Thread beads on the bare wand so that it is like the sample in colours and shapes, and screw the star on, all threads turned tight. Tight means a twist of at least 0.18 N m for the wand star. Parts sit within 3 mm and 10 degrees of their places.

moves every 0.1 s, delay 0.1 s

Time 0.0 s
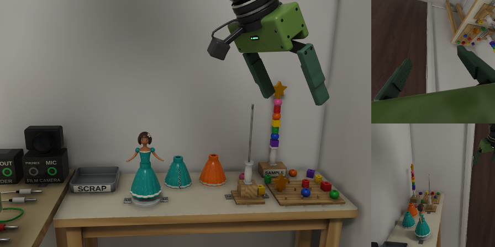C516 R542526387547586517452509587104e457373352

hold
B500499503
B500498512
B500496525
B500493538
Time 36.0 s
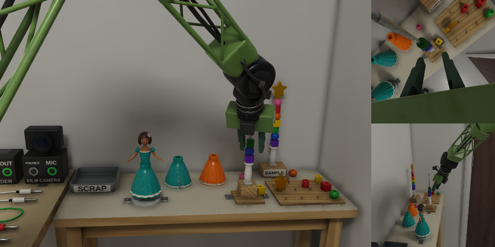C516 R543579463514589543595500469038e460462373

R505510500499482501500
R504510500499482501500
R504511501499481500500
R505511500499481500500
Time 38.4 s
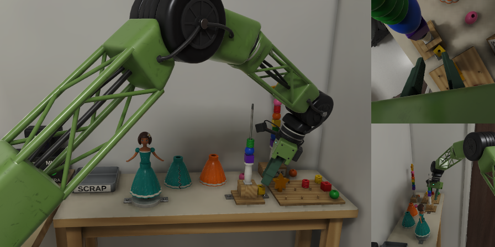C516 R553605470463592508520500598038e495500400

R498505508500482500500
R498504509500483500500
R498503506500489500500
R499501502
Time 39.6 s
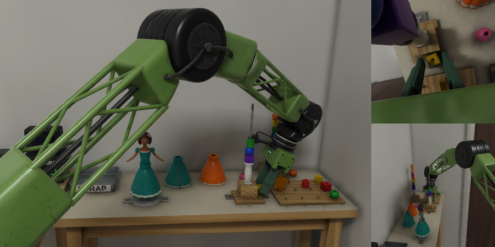C516 R551615473462593498493500600030e496507406

hold
hold
R500500500500500500492
hold
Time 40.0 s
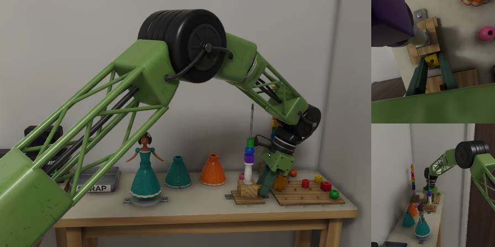C516 R551616473463593498493500600024e496507406

hold
hold
R500500500500500500494
hold
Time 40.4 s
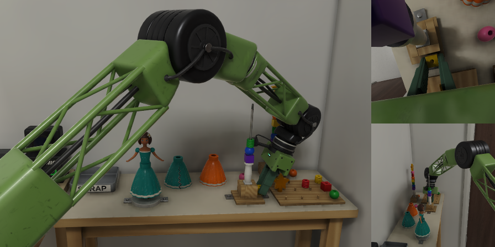C516 R551616473462593497493500600022e496507406

hold
R502487501500507500500
R505474502500514500500
R507466501500517500500
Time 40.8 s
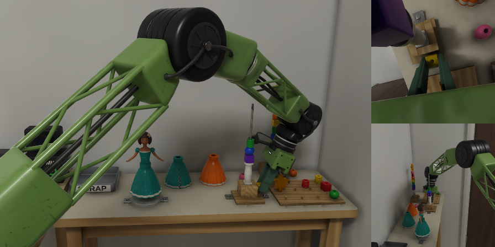C516 R552610473463593501503500600022e495504404

R507468502500519500500
R508466502500519500500
R509464502500519500500
R509466503500519501500
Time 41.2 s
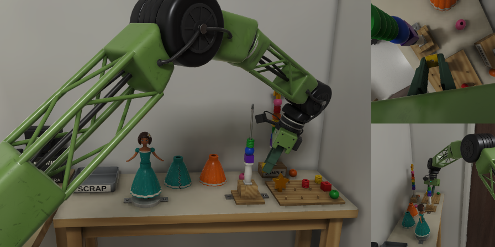C516 R555596474464593511531500595022e493498399

R508464503501520500500
R508465503501520500500
R507465502500519500500
R506465502500519500500
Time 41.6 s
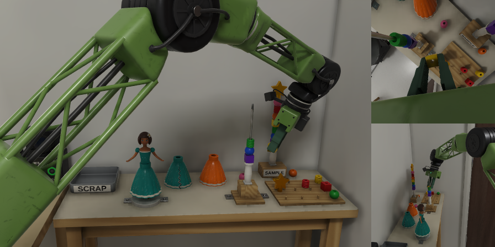C516 R559580476469593522557500582022e490491393

R505464501500519500500
R504464501500519500500
R502465501500519500500
R499464500500519500500
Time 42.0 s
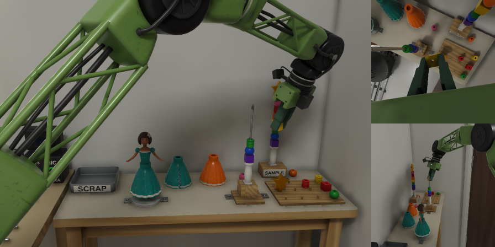C516 R560565476476593529578500562022e485484388

R496465499500519500500
R490467499500519500500
R484470497500519500500
R477476495500519499500
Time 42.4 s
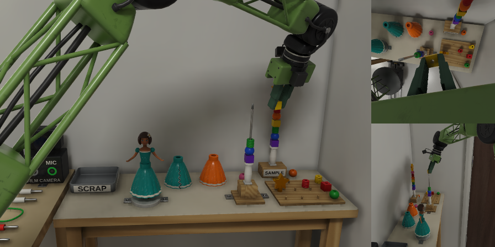C516 R556550475486593535593500537022e476474383

R472484494500519500500
R469492494500518500500
R473499495500516500500
R483501497500510500500
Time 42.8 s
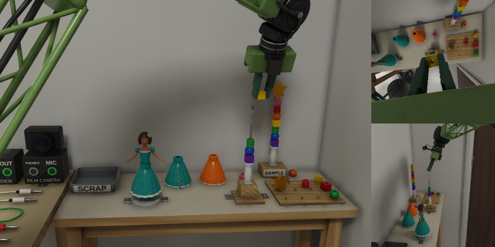C516 R544546473496592538599500511022e461463376

hold
hold
R500500500
hold
R500505500
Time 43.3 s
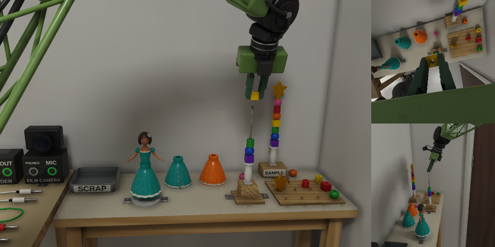C516 R543546472497593538600500508022e459462375

R499510500
R499513500
R500515500
R501523501501500500500
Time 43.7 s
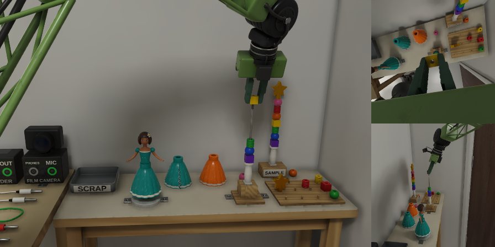C516 R542551472497593538600500508022e460462376

R500530501502500500500
R499536500505500500500
R500539500506500500500
R501535500504500501500
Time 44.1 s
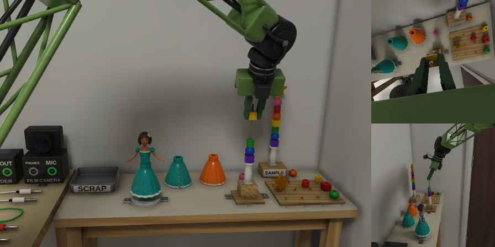C516 R542564473497591542600500508022e463464377

R500526501
R500513500
hold
hold
